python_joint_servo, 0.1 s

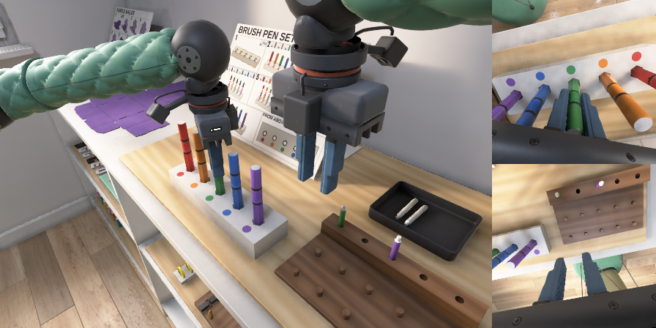R joints 120 29 -96 120 -63 85 -81, 552 26 211, 0 0 -100, -18 -98 0, 24. L joints 91 59 -77 128 99 -101 -147, 593 249 114, 0 0 -100, 58 81 0, 17. Torso joints 482. Camera 277 -103 435, 62 55 -56, 63 -78 -6
right.servo_j([2.091, 0.509, -1.675, 2.102, -1.108, 1.478, -1.408])
right.gripper.move(0.024)
left.servo_j([1.592, 1.037, -1.338, 2.227, 1.727, -1.765, -2.559])
left.gripper.move(0.017)
torso.move(0.482)

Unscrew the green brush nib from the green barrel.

left.servo_j([1.593, 1.038, -1.337, 2.227, 1.728, -1.765, -2.560])
left.gripper.move(0.011)
